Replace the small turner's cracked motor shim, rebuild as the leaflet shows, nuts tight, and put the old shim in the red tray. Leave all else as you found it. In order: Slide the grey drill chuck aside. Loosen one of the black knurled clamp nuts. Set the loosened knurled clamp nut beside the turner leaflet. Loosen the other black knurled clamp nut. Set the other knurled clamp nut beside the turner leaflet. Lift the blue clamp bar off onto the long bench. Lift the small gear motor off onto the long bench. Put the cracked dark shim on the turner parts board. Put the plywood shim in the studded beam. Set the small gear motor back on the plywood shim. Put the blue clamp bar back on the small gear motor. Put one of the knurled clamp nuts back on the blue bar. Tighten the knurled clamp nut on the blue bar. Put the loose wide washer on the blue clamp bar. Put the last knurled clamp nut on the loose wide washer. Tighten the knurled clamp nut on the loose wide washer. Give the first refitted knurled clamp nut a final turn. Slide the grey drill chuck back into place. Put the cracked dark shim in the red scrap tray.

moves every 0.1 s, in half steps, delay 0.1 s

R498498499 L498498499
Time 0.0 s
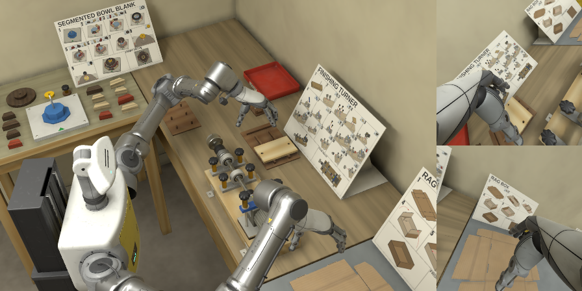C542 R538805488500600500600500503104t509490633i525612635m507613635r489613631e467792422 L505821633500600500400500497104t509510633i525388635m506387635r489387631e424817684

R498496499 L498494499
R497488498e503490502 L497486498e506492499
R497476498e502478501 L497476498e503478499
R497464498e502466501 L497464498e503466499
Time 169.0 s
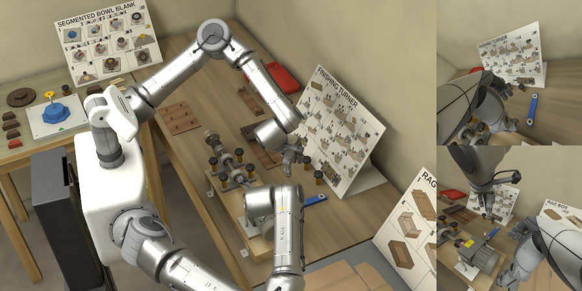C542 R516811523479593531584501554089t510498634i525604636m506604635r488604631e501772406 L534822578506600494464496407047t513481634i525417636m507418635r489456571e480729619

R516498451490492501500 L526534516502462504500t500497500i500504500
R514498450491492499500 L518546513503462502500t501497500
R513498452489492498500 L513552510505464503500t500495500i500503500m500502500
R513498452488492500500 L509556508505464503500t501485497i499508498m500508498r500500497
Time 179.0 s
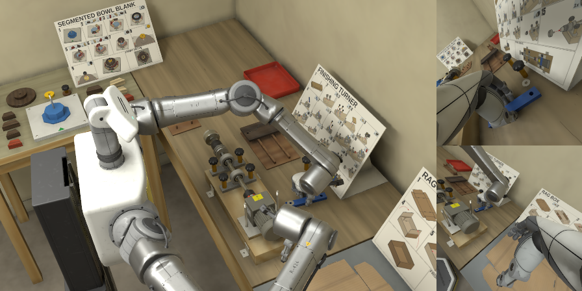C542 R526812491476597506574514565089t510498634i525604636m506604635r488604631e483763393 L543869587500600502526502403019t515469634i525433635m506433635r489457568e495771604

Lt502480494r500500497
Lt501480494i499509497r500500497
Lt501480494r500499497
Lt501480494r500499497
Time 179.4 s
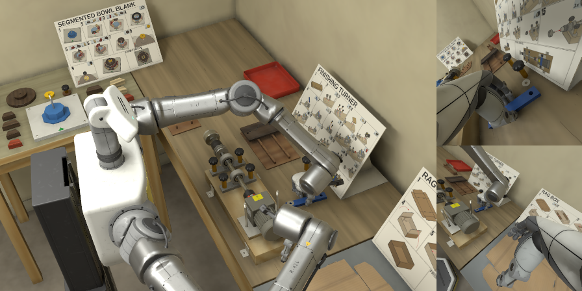C542 R526812491476597506574514565089t510498634i525604636m506604635r488604631e483763393 L543869587500600502526502403019t515469634i525433635m506434635r489456564e495771604

L498498503t501480494r500499497
L498490503t501480494
L499484502t501480494r500499498
L497478501t501480494r500498499
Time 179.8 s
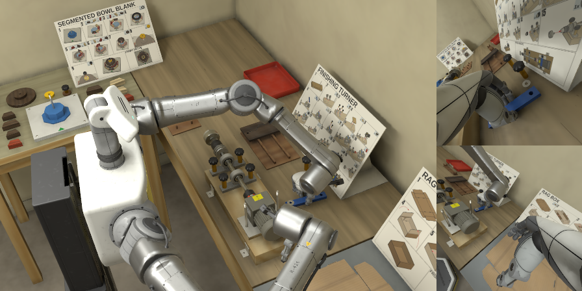C542 R526812491476597506574514565089t510498634i525604636m506604635r488604631e483763393 L543868587500600502526502403019t515468634i525433635m506434635r489455561e495770604

L496480500t501480494
L497486501t501480494
Lt501480494
Lt500480494
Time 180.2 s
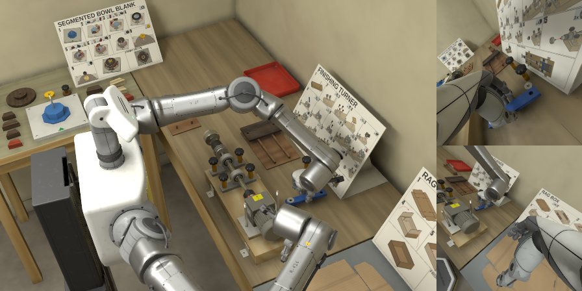C542 R526812491476597506574514565089t510498634i525604636m506604635r488604631e483763393 L543866587500600503526503403019t515468634i525433635m506434635r489453561e495768605

Lt500480494
L496492502t500480494
L496476502t500480494
L497458501t500480494
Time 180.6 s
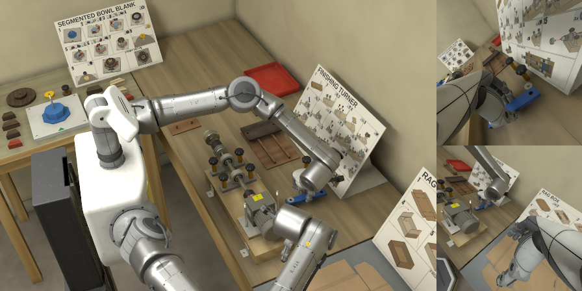C542 R526812491476597506574514565089t510498634i525604636m506604635r488604631e483763393 L543863587500600503526503403019t515468634i525433635m506434635r489453561e494767605

L497438501t500480494
L497424501t500480494
L497416501t500480494
L497414501t500480494
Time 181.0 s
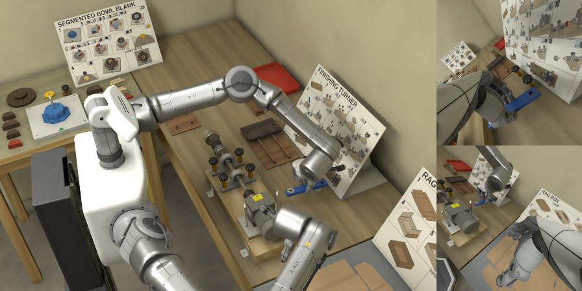C542 R526812491476597506574514565089t510498634i525604636m506604635r488604631e483763393 L543847587500600503526502403019t515468634i525433635m506434635r489453561e493757607

L497412501t500480494
L497412501t499481494e488446497
L496412500t499481494
L487416494t499480494
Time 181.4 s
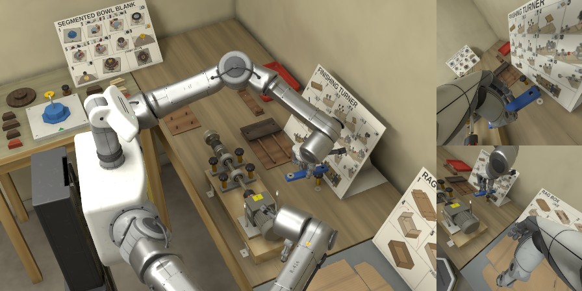C542 R526812491476597506574514565089t510498634i525604636m506604635r488604631e483763393 L543829586500600502526502403019t515469634i525433635m506434635r489453561e489744608

L472426481499498502500t499480494m500508497
L456440468499496502500t499480494
L444460457500494500500t499481494
L436476451502492501500t499481494
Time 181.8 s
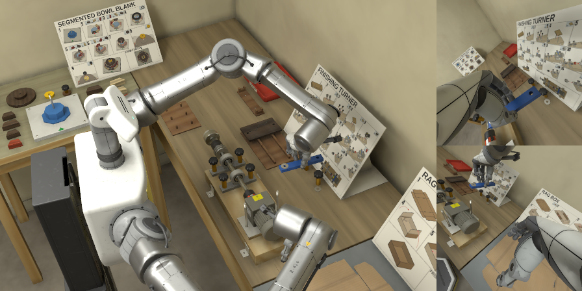C542 R526812491476597506574514565089t510498634i525604636m506604635r488604631e483763393 L535819580500600502528502404019t515468634i525433635m506433635r489453561e486735609

L432486447501492503500t499481494
L432490447499494502500t499481494
L432492447499494502500t499481494
L430492446499492502500t499481494
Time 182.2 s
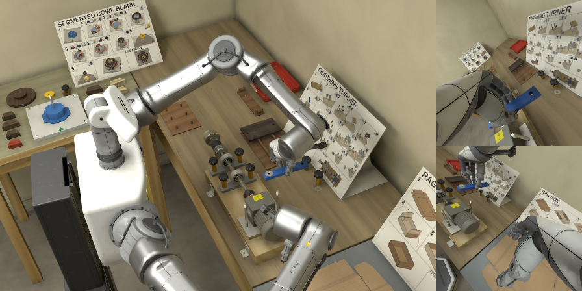C542 R526812491476597506574514565089t510498634i525604636m506604635r488604631e483763393 L520816568500600503533503406019t515468634i525433635m506433635r489453561e485732606

L430492446499492502500t498481494e502488471
L434494448499494502500t498481494e501488472
L441500455499494502500t498481494
L454510465t498481494
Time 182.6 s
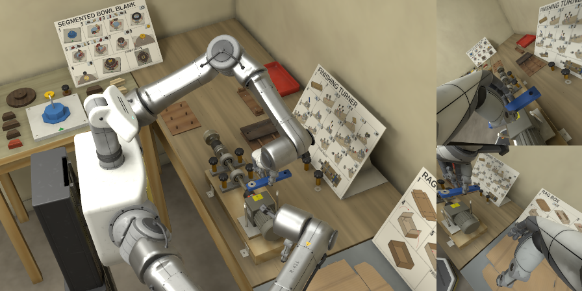C542 R526812491476597506574514565089t510498634i525604636m506604635r488604631e483763393 L507816558499600503537503407019t515468634i525433635m506433635r489453561e485729601

L470528479499496502500t498481494m500509496
L485540491t498481494
L494540499t498481494
L497530501t498481494
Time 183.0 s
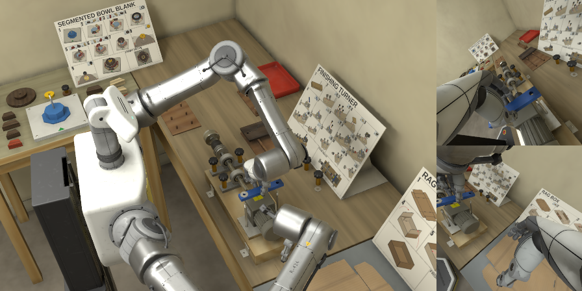C542 R526812491476597506574514565089t510498634i525604636m506604635r488604631e483764393 L505824556498600502538503408019t515468634i525433635m507433635r489453561e488734598

L497514501t498481494
Lt498481494
Lt498481494
L496498502t498481494
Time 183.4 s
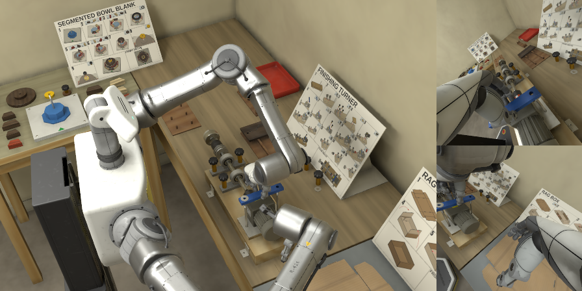C542 R526812491476597506574514565089t510498634i525604636m506604635r488604631e483763393 L505825555499600502538503408019t515468634i525433635m507433635r489453561e488735598

L496500502t498481494
L497504501t498481494
L498506499t498481494
L497508501501500498500t498481494
L497508501t497481494
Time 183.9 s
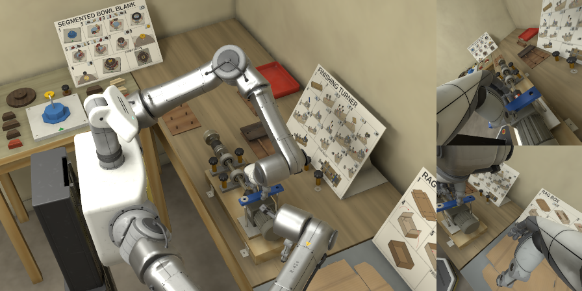C542 R526812491476597506574514565089t510498634i525604636m506604635r488604631e483763393 L505826555499600502538503408019t515468634i525433635m507433635r489453561e489736598

L496508502t497481494
L496508502t497481494
L496508502t497481494
L497506501t497481494
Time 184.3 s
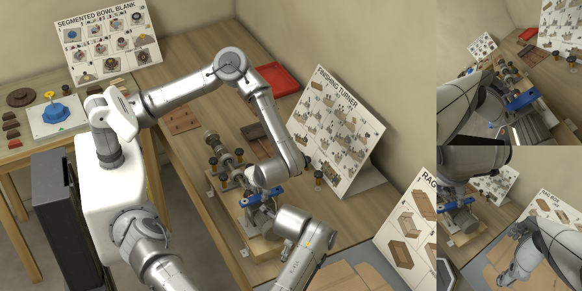C542 R526812491476597506574514565089t510498634i525604636m506604635r488604631e483763393 L504828555499600503538503408019t515468634i525433635m507433635r489453561e489737597

Lt497481494
L497500501t497481494
Lt497481494
Lt497481494
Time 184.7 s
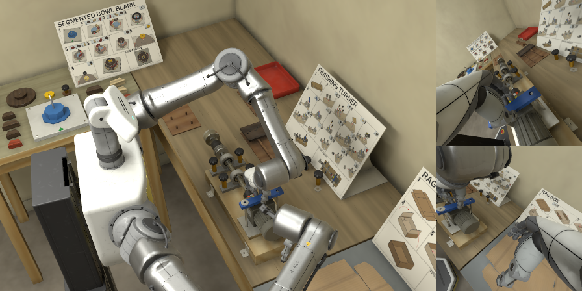C542 R526812491476597506574514565089t510498634i525604636m506604635r488604631e483763393 L504829555499600503538503408019t515468634i525433635m507433635r489453561e489738597

L498500503t497481494
L498506503t497481494
L497514501t497481494
L497518501t497481494
L497516501t497481494
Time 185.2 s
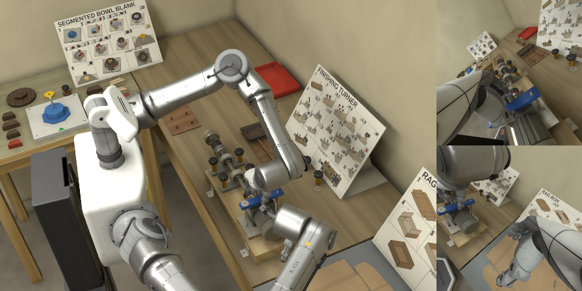C542 R526812491476597506574514565089t510498634i525604636m506604635r488604631e483763393 L505831555499600503538503408019t515468634i525433635m507433635r489453561e490740597

L497508501t497481494
Lt497481494
Lt497481494
Lt497481494
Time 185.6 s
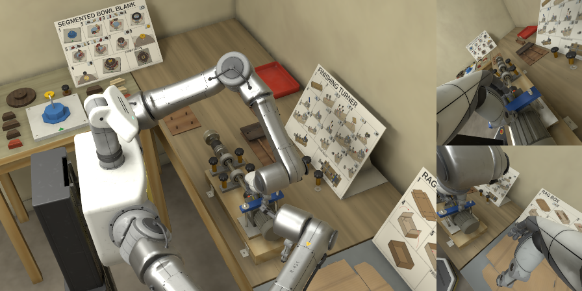C542 R526812491476597506574514565089t510498634i525604636m506604635r488604631e483763393 L505833555499600503538503408019t515468634i525433635m507433635r489453561e491740597

Lt498487497i500506499m500506498
L497500501t499497500i500501500m500501500
Lt500501500i499500500m500499500
Li499499500
Lt500501499m500499499
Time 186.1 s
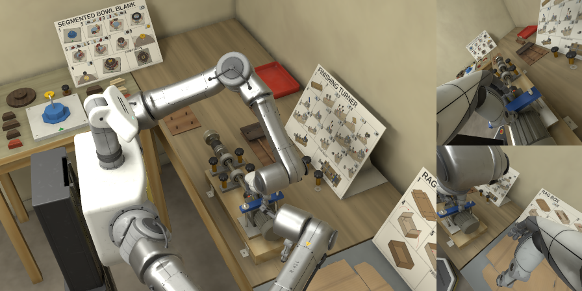C542 R526812491476597506574514565089t510498634i525604636m506604635r488604631e483763393 L505833555499600503538503408022t515470634i525432636m507432635r489453561e491741596

Li500499500
L496492502t499503500i500496499m500496500
L496472502t499506500i500493499m500493500r500502504
L496456502t499505500m500493500r500501506
L497452501t500502500r500501506
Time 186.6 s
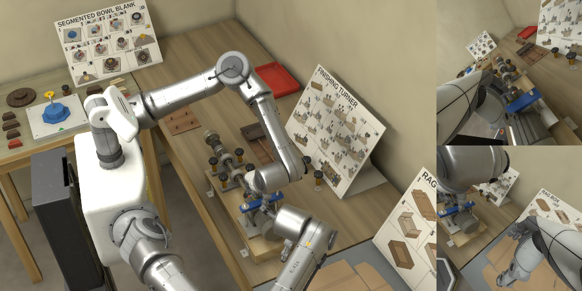C542 R526812491476597506574514565089t510498634i525604636m506604635r488604631e483763393 L505830555499600503538503408033t514475634i525426635m507426635r489455563e489738597

L499458502r500501506
L499476502
Lr500501503
hold
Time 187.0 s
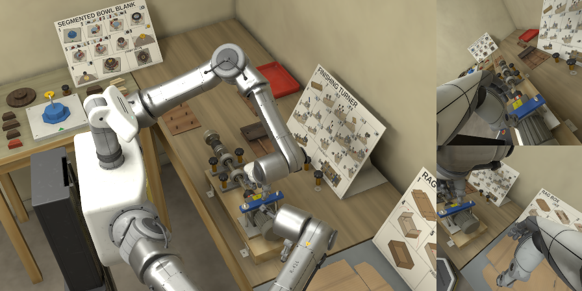C542 R526812491476597506574514565089t510498634i525604636m506604635r488604631e483764393 L505823555499600503538503408036t514475634i525424635m507423635r489456570e488734598

hold
L505482510t500501500i501498500m499499500
L519466523t500502500i501497500m499498500
L534450540e483472525
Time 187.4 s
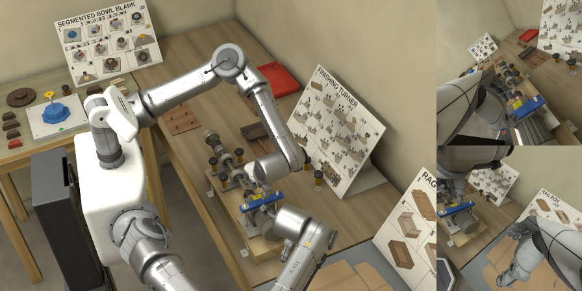C542 R526812491476597506574514565089t510498634i525604636m506604635r488604631e483763393 L507820557499600503538503408038t514476634i526422635m507422635r489456571e487733600

L546446554t500502500i500498500m500498500e478464524
L559458564498500499500e482474526
L568476572t500502500i500498500m500498500
L572490577
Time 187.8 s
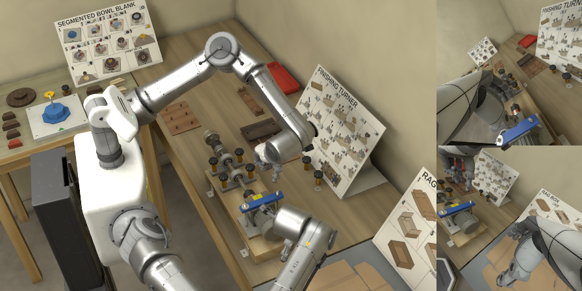C542 R526811491476597506574514565089t510498634i525604636m506604635r488604631e483763393 L519812570499600501538502408042t514478634i526420635m506420635r489456571e483728606

L575498581t500502500i500498500m500498500
L573500580t500502500
L571500579499500497500t500502500i500498500m500498500
L572502577t500502500
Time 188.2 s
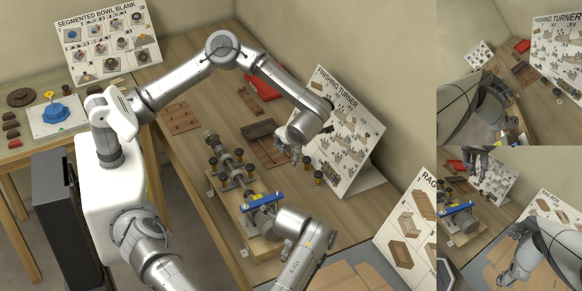C542 R526812491476597506574514565089t510498634i525604636m506604635r488604631e483763393 L533811584498600501538502408046t514480634i526418635m506418635r489456571e484732612

L572510577m500498500
L564536567
L553564556500498496500t500501500
L539586543
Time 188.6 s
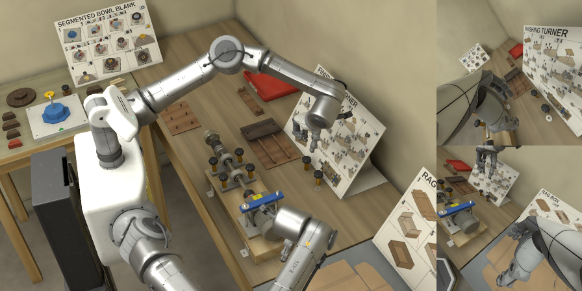C542 R526812491476597506574514565089t510498634i525604636m506604635r488604631e483763392 L548816598498600500539501408049t513481634i526417635m506416635r489456571e487741613

L527596533
L520600524
L517596522
L512582515
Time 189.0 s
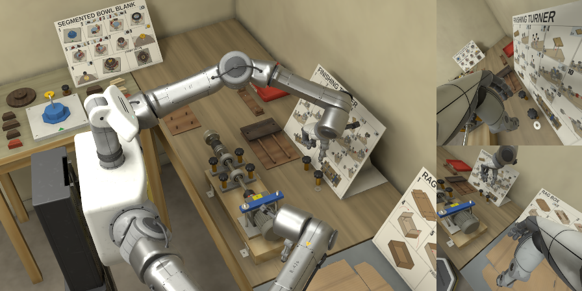C542 R526812491476597506574514565089t510498634i525604636m506604635r488604631e483763392 L555836605499600500540501408049t513482634i526417635m506416635r489456571e491756612

L506566509
L501552503
L499540502
L497522501498500499500
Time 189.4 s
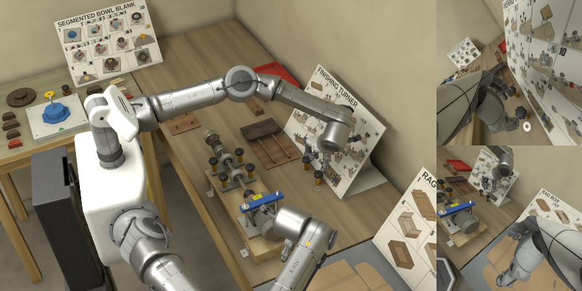C542 R526812491476597506574514565089t510498634i525604636m506604635r488604631e483763392 L557850607500600500540501408049t513482634i526417635m506416635r489456571e493764610

hold
hold
hold
L496518502
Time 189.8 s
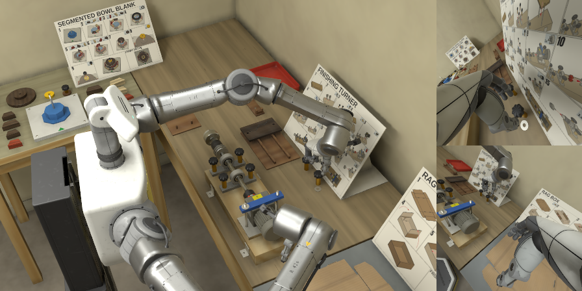C542 R526812491476597506574514565089t510498634i525604636m506604635r488604631e483763392 L557851607500600500540500408049t513482634i526417635m506416635r489456571e493765611

L496536502
L496542502
L497534501
L496520500
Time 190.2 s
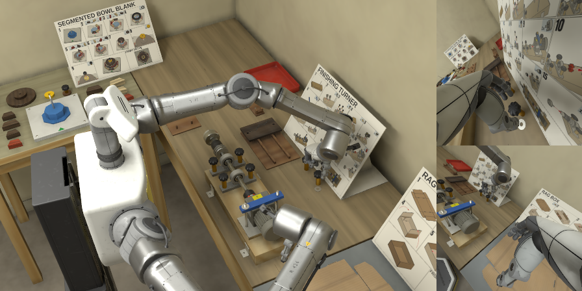C542 R526812491476597506574514565089t510498634i525604636m506604635r488604631e483763392 L557859607500600500540500408049t513482634i526417635m506416635r489456571e494770609

hold
L496498502
Lt500498500i500501500m500501500
Lt501495500i500504500m500504500
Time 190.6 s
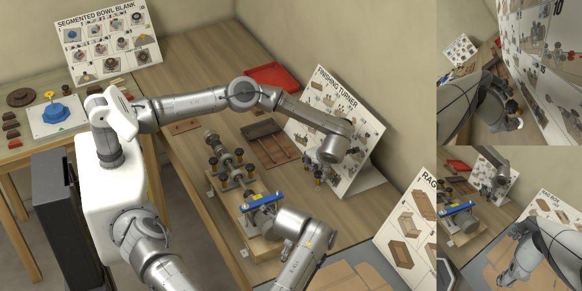C542 R526812491476597506574514565089t510498634i525604636m506604635r488604631e483763392 L556860607500600500540500408049t513482634i526417635m506416635r489456571e494771609

hold
Lt501496500i500504500m500504500
Lt501497500i500504500m500504500
Lt500497500m500504500
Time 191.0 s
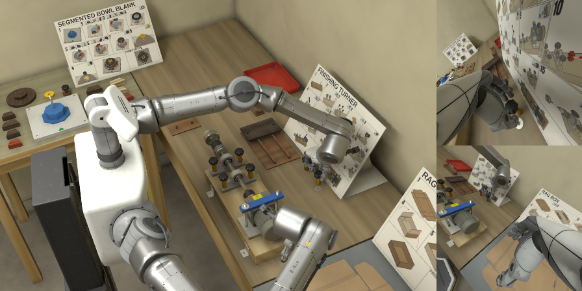C542 R526812491476597506574514565089t510498634i525604636m506604635r488604631e483763392 L556860607500600500540500408038t514476634i526423635m506422635r489456571e494771609

L497498501t500497500i500503500m500504500
Lt500497500i500503500m500504500
Lt500497500i500503500m500504500
Lt501497500i500503500m500504500
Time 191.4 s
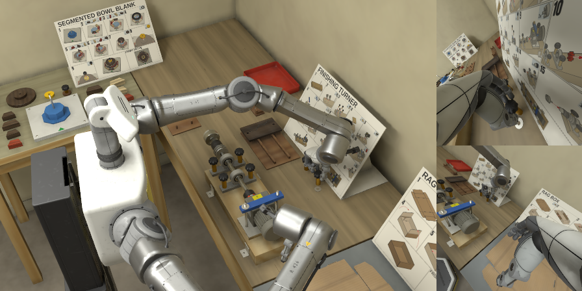C542 R526812491476597506574514565089t510498634i525604636m506604635r488604631e483763392 L556860607500600500540500408030t515473634i526427635m506427635r489456571e494771609

Lt501497500i500503500m500504500
Lt501496500i500503500m500504500
Lt500501500i500503500m500499500
Lt500499500i500499500m501500500
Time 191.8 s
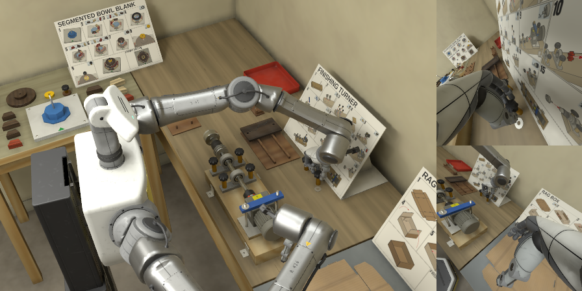C542 R526812491476597506574514565089t510498634i525604636m506604635r488604631e483763392 L556860607500600500540500408027t515472634i526429635m506429635r489456571e494771609

Lt501492499i499502500m500504499r500500499
Lt501485497i499504499m500507498r500500497
Lt501486496i499506498m500507497
Lt501486496i499508498m500509497r500500497
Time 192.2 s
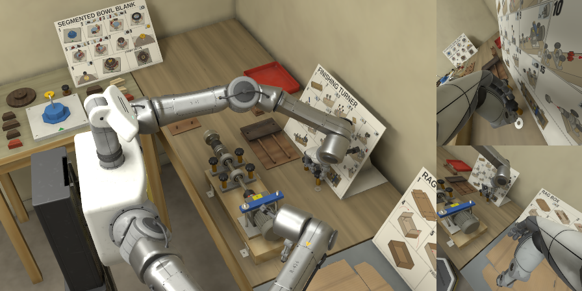C542 R526812491476597506574514565089t510498634i525604636m506604635r488604631e483763392 L556860607500600500540500408024t515469634i526429635m507429635r489456568e494771609

Lt501487496r500500497
Lt501487497r500500497
Lt501486497i499506499r500499497
L497494501t501486497r500499497
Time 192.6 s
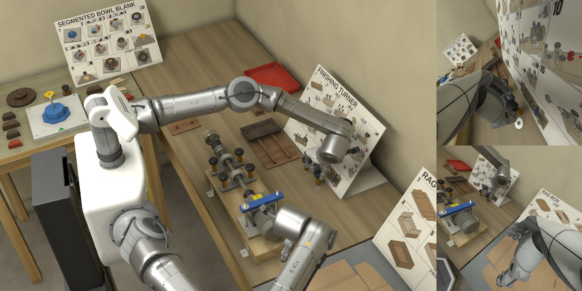C542 R526812491476597506574514565089t510498634i525604636m506604635r488604631e483763392 L556860607500600500540500408024t515470634i526430635m507430635r489456564e494771609

L497476501t501486496r500499497e502488492
L496452502t501486496i499506498r500499497e498468499
L496422502t501485496i499507498
L494400499500498500500t501485496r500499499
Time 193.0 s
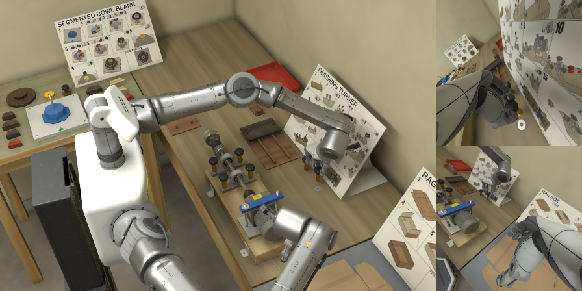C542 R526812491476597506574514565089t510498634i525604636m506604635r488604631e483763392 L557851607500600500540500408024t515470634i526430635m507430635r489455561e493764610

L489388495500488500500t501484496r500499499
L485388491500472500500t501482495i498508498m499509497
L475390483499444502500t502480494i498509497m499510496
L469394474499422502500t502480494
